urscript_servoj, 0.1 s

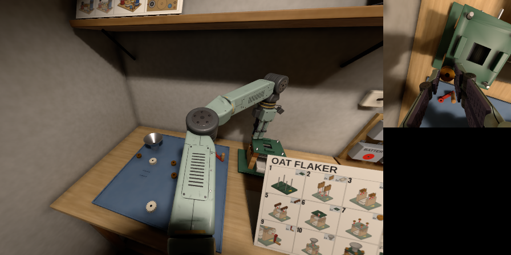R joints -1 108 87 61 76 102 24, 766 -317 170, 0 1 -100, -100 -7 0, 26. Torso joints 602. Base. Camera 245 1 551, 83 1 -56, 1 -100 0
servoj([-0.0251, 1.8892, 1.5132, 1.0640, 1.3203, 1.7767, 0.4244])
rq_move(199)
set_torso([0.602])
set_base([0.000, 0.000, 0.0000])

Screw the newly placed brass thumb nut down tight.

servoj([-0.0281, 1.8706, 1.4813, 1.0691, 1.3460, 1.7853, 0.9155])
rq_move(210)
set_base([0.000, 0.000, 0.0001])
